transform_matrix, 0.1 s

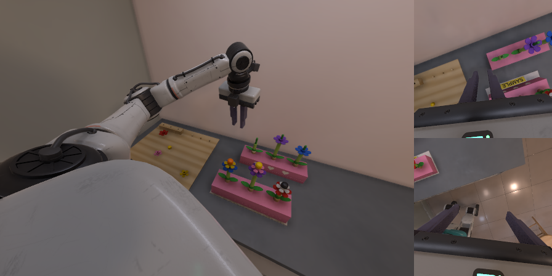R 366 -246 339, 0 0 -100, 0 -100 0, 128. L 537 372 218, 27 6 -96, 24 -97 0, 25. Base. Head 51 40. Camera 124 66 551, 48 60 -64, 78 -63 0
right matrix: 1.000 -0.002 0.000 0.366 -0.002 -1.000 0.002 -0.246 0.000 -0.002 -1.000 0.339; gripper: 0.128
left matrix: 0.933 0.242 0.266 0.537 0.233 -0.970 0.063 0.372 0.273 0.004 -0.962 0.218; gripper: 0.025
base: 0.000 0.000 0.000
head: 0.891 0.693

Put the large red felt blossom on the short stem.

right matrix: 1.000 -0.002 0.001 0.366 -0.002 -1.000 0.000 -0.246 0.001 0.000 -1.000 0.339
left matrix: 0.925 0.276 0.260 0.517 0.265 -0.961 0.075 0.421 0.271 0.000 -0.963 0.207
